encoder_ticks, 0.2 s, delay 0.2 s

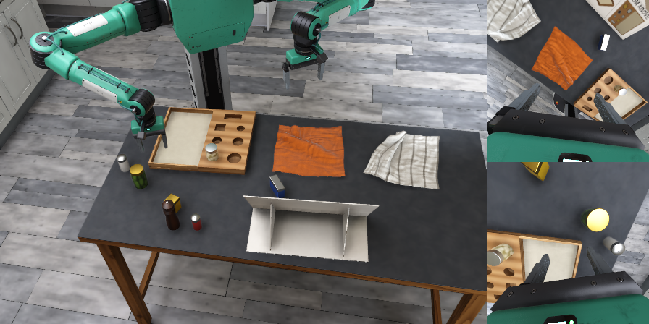R joints 108 68 -125 118 87 -71 59, 481 -365 137, 0 0 -100, -17 -98 0, 75. L joints 101 36 -86 95 100 -100 60, 601 166 354, 0 0 -100, 0 -100 0, 110. Torso joints 670. Base. Camera 1762 -395 1363, -65 18 -74, 33 94 -6
3272,2820,631,3393,3038,1241,2717,75,3200,2462,1073,3128,3186,910,2728,110,670,0,0,2048

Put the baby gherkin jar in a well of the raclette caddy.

3236,2869,674,3275,3055,1223,2557,75,3201,2462,1073,3128,3187,909,2728,110,669,0,0,2048
